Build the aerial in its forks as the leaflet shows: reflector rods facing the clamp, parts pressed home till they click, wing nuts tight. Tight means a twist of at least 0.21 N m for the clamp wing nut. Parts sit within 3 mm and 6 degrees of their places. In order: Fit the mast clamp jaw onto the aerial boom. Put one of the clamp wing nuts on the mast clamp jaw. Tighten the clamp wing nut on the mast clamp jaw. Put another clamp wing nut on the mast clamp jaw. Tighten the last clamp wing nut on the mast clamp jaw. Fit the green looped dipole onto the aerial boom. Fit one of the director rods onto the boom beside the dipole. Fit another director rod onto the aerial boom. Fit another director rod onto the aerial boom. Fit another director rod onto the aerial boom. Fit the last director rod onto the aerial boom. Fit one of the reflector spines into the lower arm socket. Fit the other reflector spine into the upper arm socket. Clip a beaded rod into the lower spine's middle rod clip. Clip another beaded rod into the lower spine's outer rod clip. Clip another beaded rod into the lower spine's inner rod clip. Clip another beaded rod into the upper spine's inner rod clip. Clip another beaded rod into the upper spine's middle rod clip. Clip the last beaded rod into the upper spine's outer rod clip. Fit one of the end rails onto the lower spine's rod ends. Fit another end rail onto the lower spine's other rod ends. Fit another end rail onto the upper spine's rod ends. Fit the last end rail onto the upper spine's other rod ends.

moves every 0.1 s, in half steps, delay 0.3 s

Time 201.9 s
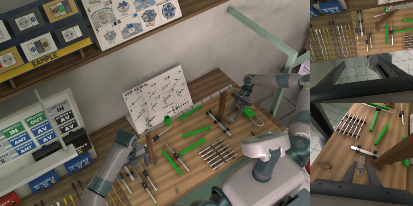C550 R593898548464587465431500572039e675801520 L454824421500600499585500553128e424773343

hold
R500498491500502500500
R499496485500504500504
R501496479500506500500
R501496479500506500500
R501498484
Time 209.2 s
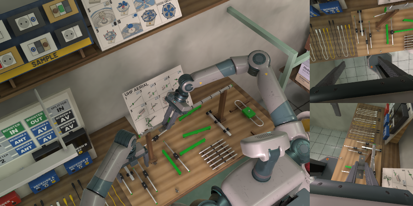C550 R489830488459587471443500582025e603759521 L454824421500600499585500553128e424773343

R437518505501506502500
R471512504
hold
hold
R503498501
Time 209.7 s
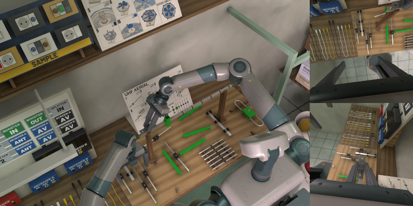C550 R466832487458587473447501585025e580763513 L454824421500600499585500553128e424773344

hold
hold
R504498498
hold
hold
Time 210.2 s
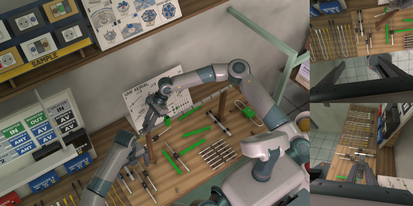C550 R466833488458587473447501585025e579763513 L454824421500600500585500553128e424773343

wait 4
R504496500
R506496499
hold
hold
hold
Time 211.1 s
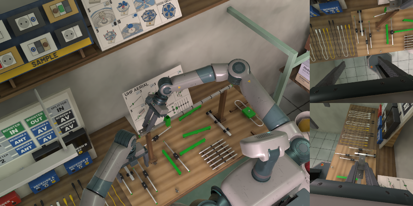C550 R466833488458587473447501585025e580763513 L454824421500600499585500553128e424773343

hold
R503502501502498499500
R503506501
R503510501
R503512501
R503512501
R504512498e492506497
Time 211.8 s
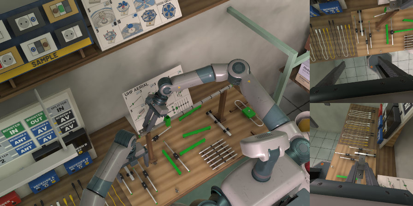C550 R466833488459587473446500584025e579764513 L454824421500600499585500553128e424773343

R504510498
R504510498
R504510498
R504512500
R504512500
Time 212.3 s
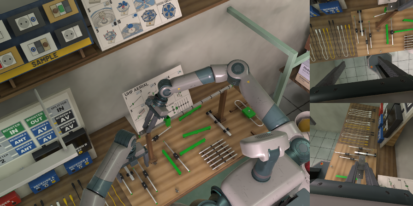C550 R466836488459587473446500584025e579764513 L454824421500600499585500553128e424773343

R504510500
hold
R504504498
hold
hold
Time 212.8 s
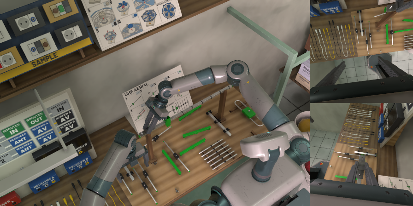C550 R466839488458587473446500584025e579766514 L454824421500600500585500553128e424773343

R502502499
R502500499
R502498499
R502498499500500500516
hold
R504496500
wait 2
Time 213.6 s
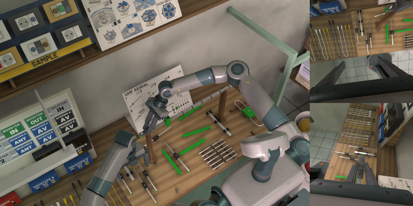C550 R466839488458587473446500584037e579766513 L454824421500600499585500553128e424773344

R507490501
R511480504
R518466504502498499500
R525458501502494499500
R531458486504486500500
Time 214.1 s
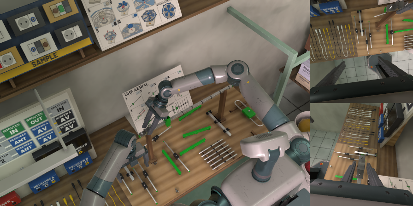C550 R466838488458587473446500584041e579766514 L454824421500600500585500553128e424773343

R535466471507478501500
R539480458509468500500
R542496450511462499500
R546516445513456498500
R547530447513454500500e496506500
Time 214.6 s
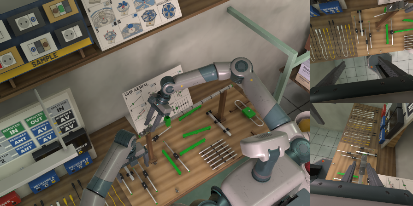C550 R471831487460587472441498581041e583762514 L454824421500600499585500553128e424773343

R550542448515454499500e492514502
R548550449513454500500e489518501
R547556447513454500500
R545560448515452499500
R545564448515452499500
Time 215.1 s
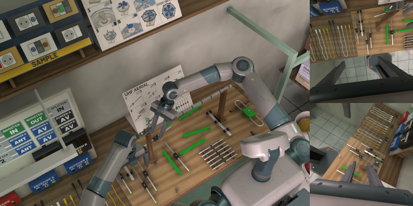C550 R481836475470591470417491556041e583762515 L454824421500600499585500553128e424773343

R544566446515452499500
R542566445515454499500
R541566443517456498500
R540568442517456498500
R537568441517454498482
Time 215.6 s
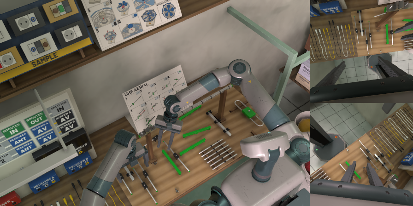C550 R489848465480594472404487526041e580766514 L454824421500600499585500553128e424773344

R535570442517454498500e447518471
R533572441519454497500
R530576440520456499500
R528580441520456499500
R526586444519456497500
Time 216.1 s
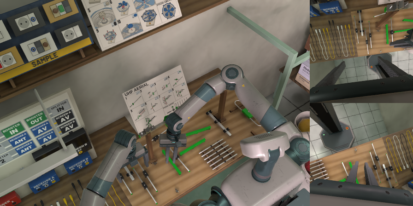C550 R497864452491597479402488488023e569770509 L454824421500600499585500553128e424773344

R523590448519456497500
R518598455521456496500e427542441
R511598461519458497500
R506582472514468497500e449560456
R504560482511478499500e471566479
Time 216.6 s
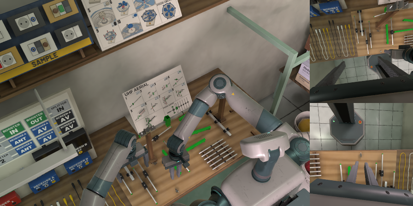C550 R501881441497599490409493458023e558775501 L454824421500600499585500553128e424773344

R505534493506488499500e487552493
hold
hold
hold
hold
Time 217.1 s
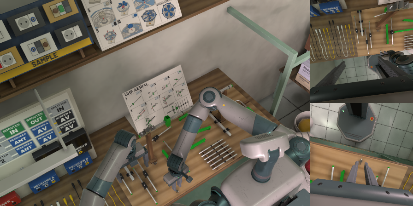C550 R503897435500600500421500439023e548787493 L454824421500600499585500553128e424773344

R502498499
hold
hold
R503510501
R503522501
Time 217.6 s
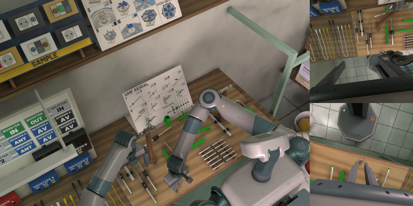C550 R503898435500600500422501438023e548788493 L454824421500600500585500553128e424773344

R503538501498502501500e504548507
R502544499e508568512 Le499506503
R503542501e506564508
R503532501e504544504
R502520499501500502500e499522498
Re499512498
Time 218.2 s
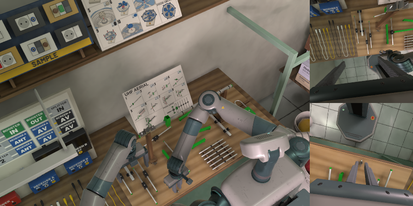C550 R503903435500600500421500439023e548794494 L454824421500600500585500553128e424773344

hold
R504498498500500500477
hold
hold
R502502499
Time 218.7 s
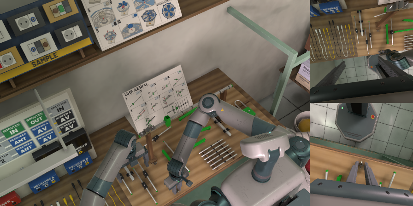C550 R503908435500600500421500439023e549799494 L454824421500600500585500553128e424773344

hold
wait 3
R502490499
R502476499
R500450504500502500500
R498428510500506500500
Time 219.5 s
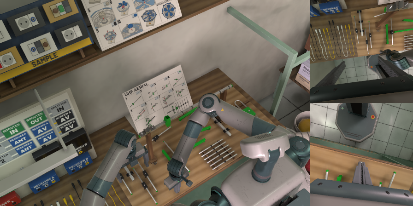C550 R503907435500600500421500439002e549799494 L454824421500600499585500553128e424773344

R491408527500512500500
R485396541500520500500
R478390558500526500500
R474390567500530500500
R472390573500534500500
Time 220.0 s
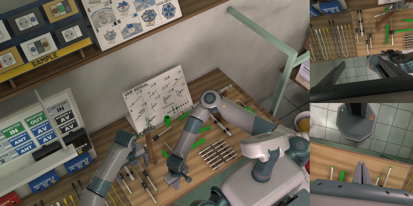C550 R502897437500600500419500441002e550792496 L454824421500600499585500553128e424773344

R469392576500534500500
R469392576500536500500e529440512
R467394577502536499500
R466396578502536499500
R465396581500536500500
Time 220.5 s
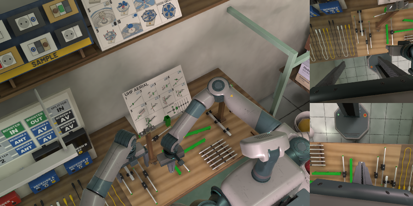C550 R496874451500600500408500460002e558778502 L454824421500600499585500553128e424773344

R463398582500536500500
R464398583500538500500
R462400584500538500500
R459404583501538502500
R455418583503536501500
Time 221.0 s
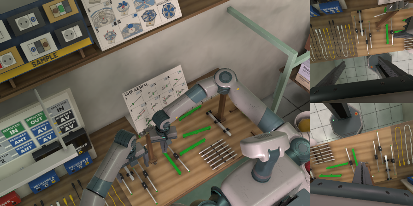C550 R487850470500600499401500489002e564765503 L454824421500600499585500553128e424773344

R454438582503534501500
R460460567503528501500
R472480550501520502500
R486494530
hold
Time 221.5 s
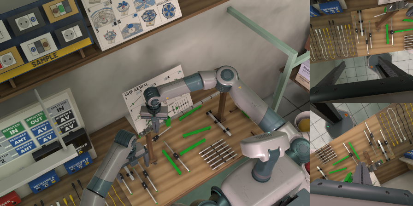C550 R478833488501600499401501516002e561761499 L454824421500600499585500553128e424773344

hold
hold
hold
hold
hold
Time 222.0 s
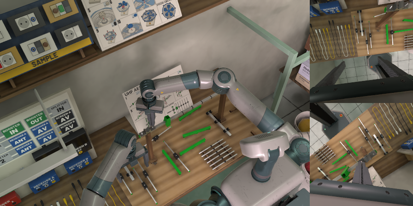C550 R474831493500600499402500522002e560762499 L454824421500600499585500553128e424773344

hold
R502502499502502499500
R502506499
R504508498
R504510498e494504496
R504510498
R504510498
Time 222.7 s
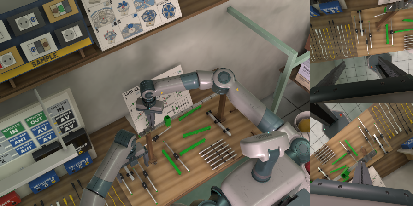C550 R474832493500600500403500523002e559763498 L454824421500600499585500553128e424773344

R504510498
R504498498
hold
hold
hold
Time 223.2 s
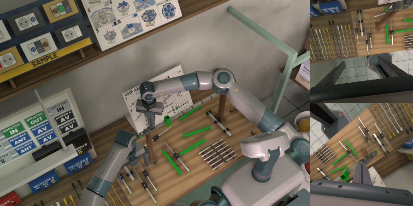C550 R474834493500600501403500523002e559763498 L454824421500600500585500553128e424773344

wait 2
R504498500
R504494500
R504490500
R504486500
R504484498
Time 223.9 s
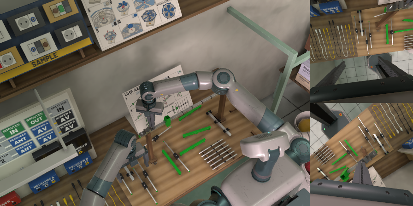C550 R474834493500600500403500523002e560763498 L454824421500600499585500553128e424773344

R504486498
R504490498
hold
hold
hold
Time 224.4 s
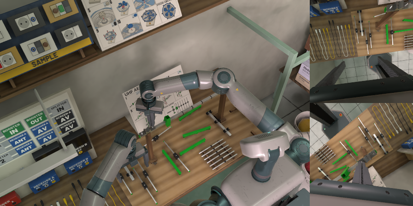C550 R474832493500600500403500523002e560762498 L454824421500600499585500553128e424773344

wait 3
R503500501498500501500
R503504501
R504508500
R504510500
R504512500
R504512498
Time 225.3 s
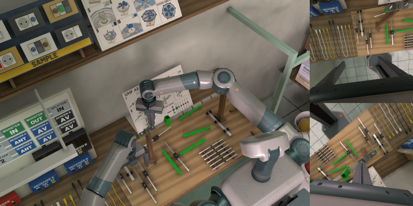C550 R474832493500600499403500523002e560762498 L454824421500600499585500553128e424773344

R504512498
R504510498
R504512498
hold
R504506498
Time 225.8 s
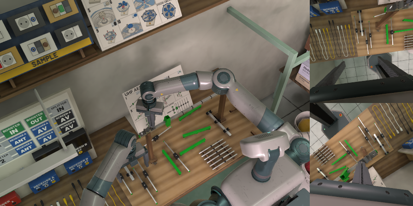C550 R474835493500600500403500523002e560763499 L454824421500600499585500553128e424773344

R504500498
R504500498
hold
hold
R504500498498542501500
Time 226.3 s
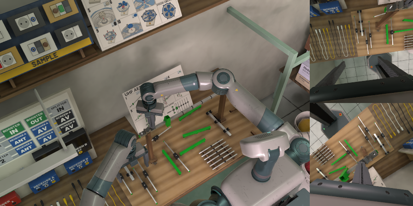C550 R474836493500600500403500523002e560764499 L454824421500600499585500553128e424773344

R504500498500586500500
R504500498501620502500
R504500498501632502500
R504500498499634503500e493478486
R502500499499634503500
R502500499499632503500
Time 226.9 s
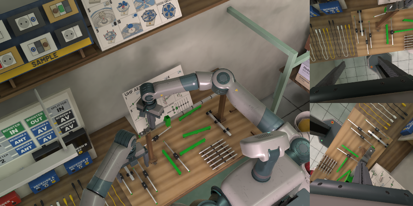C550 R474836493501600500418500557002e559762498 L454824421500600499585500553128e424773344

R502500499501632502500
R502500499501634502500
R502500499501634502500
R502500499501634502500e491476478
R504500498503632501500
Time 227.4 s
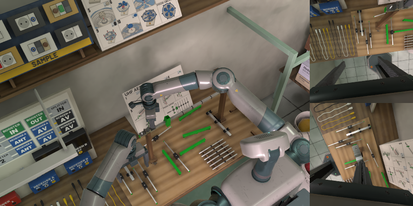C550 R474836493501600500502500600002e559757495 L454824421500600499585500553128e424773344

R504500498502632499500
R504500498502632499500
R504500498502634499500
R504500498502634499500
R504498498502634499500
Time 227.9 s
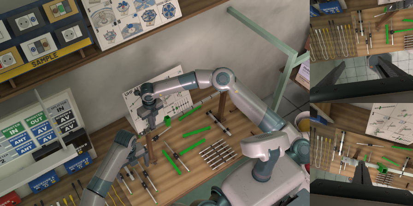C550 R474836493501600500589499545002e558750490 L454824421500600499585500553128e424773344

R504498498502632499500e481480463
R504498498502632499500
R504498498502626499500
R504498498502590499500
R504498500501548497535
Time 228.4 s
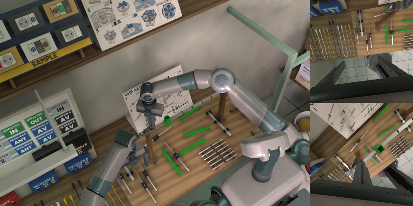C550 R474836493500600499587499451002e556745484 L454824421500600499585500553128e424773344

R504494500
R503490501501496497500e495516507
R504490500502454499500e506536539
R504492500500410500500e514558563
R504496503500376500500e513562561
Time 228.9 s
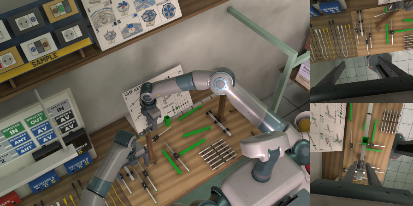C550 R474836493501600499553499415037e555743481 L454824421500600499585500553128e424773344

R502498504500364500500
R503498501500360500500
R504498498498360501500
R504498498498358501500
R504498498498360501500
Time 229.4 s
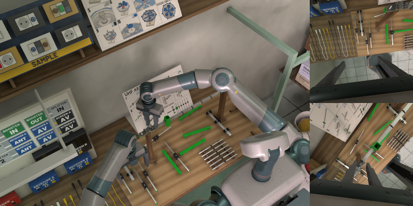C550 R474835493501600500593499462037e558751490 L454824421500600499585500553128e424773344

R504498500500360500500
R504498500500360500500
R504498498498358501500
R502498499498358501500e498528510
R502498499498358501500
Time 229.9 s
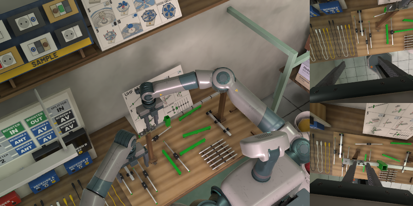C550 R474835493501600501580499560037e559757495 L454824421500600500585500553128e424773344

R503498501500364500500
R504502498500390500500
R504504498500420500500
R504504498498446501500
R504502498498464501500
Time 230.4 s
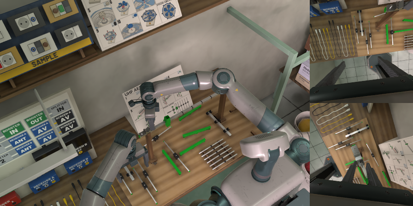C550 R474835493500600500479500598037e560763499 L454824421500600500585500553128e424773344

R504500498500480500500
hold
hold
R504498500500500500463
hold
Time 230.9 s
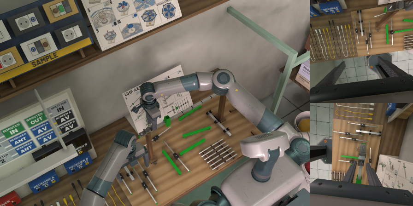C550 R474836493500600500448500586037e560765500 L454824421500600499585500553128e424773344

hold
hold
R504498498501506502500
R504498498501542502500
R504498498500584500500
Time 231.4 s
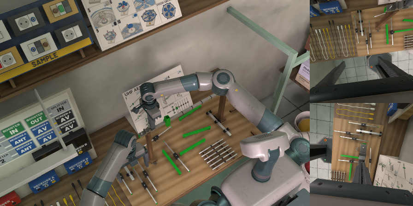C550 R474836493500600500447500585002e560765499 L454824421500600499585500553128e424773344

R503498501500616500500
R503498501500630500500e492480484
R503498501503632501500
R503496501503634501500
R503496501503634501500
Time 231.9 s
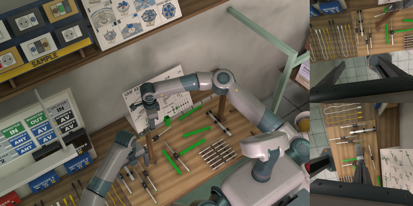C550 R474836493500600500483500599002e560764499 L454824421500600499585500553128e424773344

R503496501502634499500
R503496501502634499500
R504496500502632499500
R504496500503632501500e490474476
R504496500503632501500
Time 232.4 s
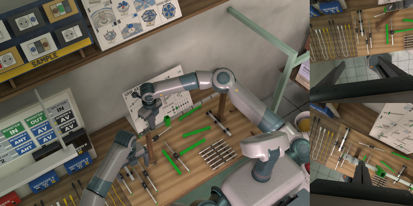C550 R474836493501600500573500569002e559758496 L454824421500600499585500553128e424773344

R504496500502634499500
R504496500502634499500
R504496500502634499500
R504496500502626499500
R504496500502590499500
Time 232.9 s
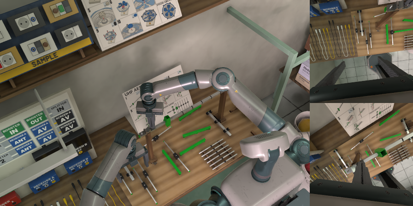C550 R474836493501600500598499478002e558753492 L454824421500600499585500553128e424773344

hold
R504496498502516499500
hold
hold
hold
